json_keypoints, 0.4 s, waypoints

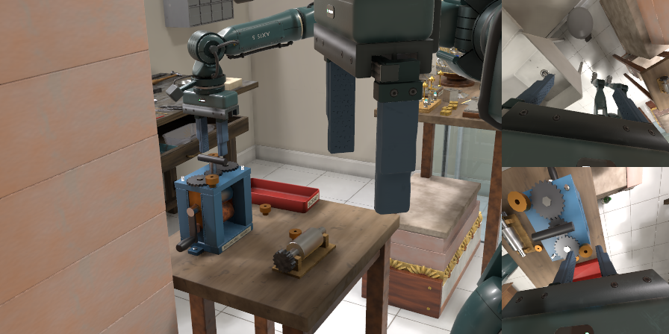R 531 -400 176, 0 1 -100, 74 -67 0, 38. L 455 382 414, 0 0 -100, 0 -100 0, 110. Base. Camera 577 769 561, -10 -93 -35, -99 12 -4
{"right": {"points": [530.3, -400.8, 295.7, 509.0, -380.6, 175.7, 552.1, -419.8, 175.6]}, "left": {"points": [454.8, 382.1, 533.9, 454.9, 317.1, 413.8, 454.8, 447.1, 413.9]}, "base": [0.0, 0.0, 0.000]}

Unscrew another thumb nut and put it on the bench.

{"right": {"points": [530.5, -401.6, 282.0, 514.8, -376.6, 162.1, 546.6, -425.4, 161.9]}, "left": {"points": [454.7, 382.0, 534.2, 454.8, 317.0, 414.2, 454.7, 447.0, 414.3]}}
